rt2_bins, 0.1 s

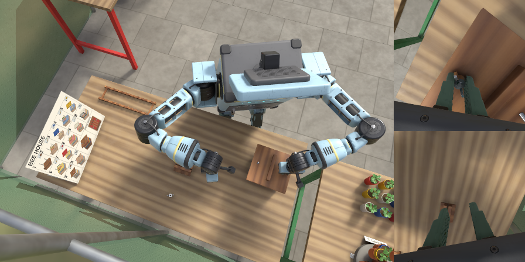R 419 -250 280, 0 0 -100, 100 0 0, 34. L 422 124 158, 1 -1 -100, -9 -100 1, 16. Base. Camera 659 -291 1540, -34 -1 -94, 7 100 -3

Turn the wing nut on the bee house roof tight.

0 128 128 128 128 128 128 177 128 128 128 128 128 84 255 128 128 128
